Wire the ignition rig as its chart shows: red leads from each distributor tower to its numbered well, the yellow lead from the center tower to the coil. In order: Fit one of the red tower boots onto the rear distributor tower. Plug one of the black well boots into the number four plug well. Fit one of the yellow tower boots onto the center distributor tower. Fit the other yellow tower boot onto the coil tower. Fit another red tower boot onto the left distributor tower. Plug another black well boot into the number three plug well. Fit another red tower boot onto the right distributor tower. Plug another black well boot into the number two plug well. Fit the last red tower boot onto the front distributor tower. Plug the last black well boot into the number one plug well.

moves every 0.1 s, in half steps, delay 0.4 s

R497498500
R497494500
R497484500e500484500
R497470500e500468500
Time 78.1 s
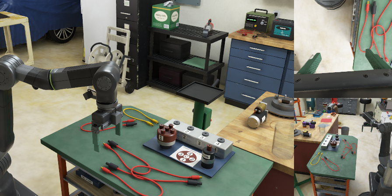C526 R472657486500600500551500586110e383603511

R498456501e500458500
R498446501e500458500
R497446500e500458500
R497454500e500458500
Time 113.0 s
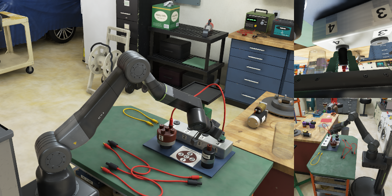C526 R595705575563564544442499582020e491603532

hold
R497494500500500500500
hold
hold
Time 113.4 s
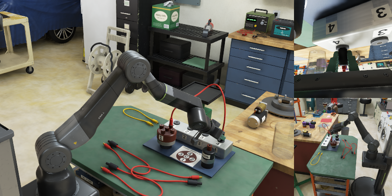C526 R595705575562565544442499582020e491603532

R489492495
R479480488
R463464480497498500500
R448452479494494499500
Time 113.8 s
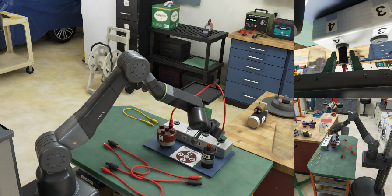C526 R595704575562564545442499581031e491603532

R420450488486486501500
R396456499474476501500
R380464508466468500500
R374470509461464501500
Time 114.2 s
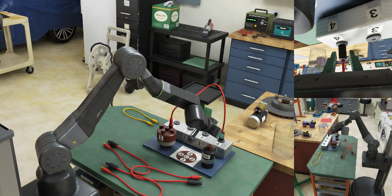C526 R589699572562565545441500581031e487599530

R375476511460464499500
R377480514460464499500
R380484522460464499500
R384488527459464498500
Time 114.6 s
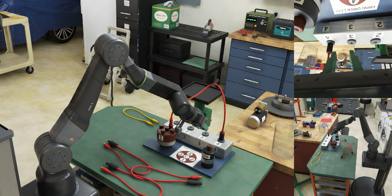C526 R567691572553574542427515567031e471587527

R389494538459464498500
R399500548460464496500
R415510564459468498500
R432518576454470498500
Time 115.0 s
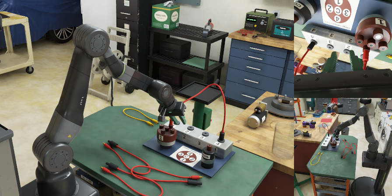C526 R539686577543585529412533534031e451577526

R449528591453474499500
R464534600453476499500
R477538608453478499500
R487536613453480499500
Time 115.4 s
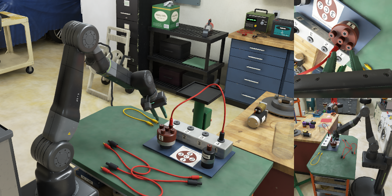C526 R522687587540590514408540505031e444576531

R495534617454480498500
R498532617456478497500
R499534614456476497500
R496534611453478497500
